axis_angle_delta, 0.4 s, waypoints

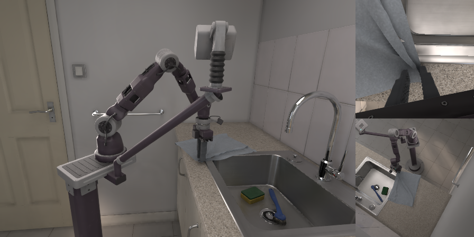R 429 -241 935, 0 0 -100, -51 -86 0, 22. Camera -315 -684 1359, 76 60 -27, 62 -78 2

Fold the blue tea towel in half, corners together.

position: 2.1 -1.8 4.7; rotation: -0.46 -0.88 -0.05 1.5
